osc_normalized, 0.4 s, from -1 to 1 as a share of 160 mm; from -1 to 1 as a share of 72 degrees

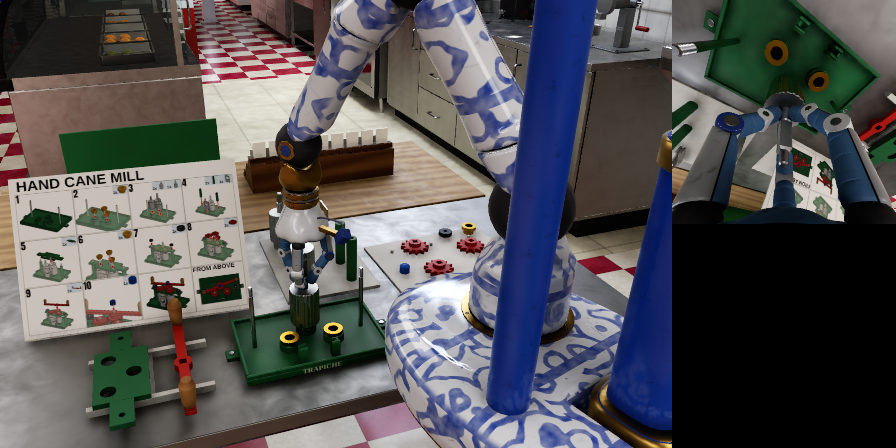R 388 169 124, 2 -1 -100, 23 97 -1, 10, tips 0 -12 146, 11 7 146, -12 8 146. Base. Camera -417 630 689, 75 -49 -44, -55 -83 -1

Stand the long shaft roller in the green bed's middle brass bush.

[0.000, 0.000, 0.000, 0.000, 0.000, 0.000, 0.68, 0.000, -0.122, 0.035, 0.134, 0.067, 0.054, -0.136, 0.071, 0.058, 0.000, 0.000, 0.000]
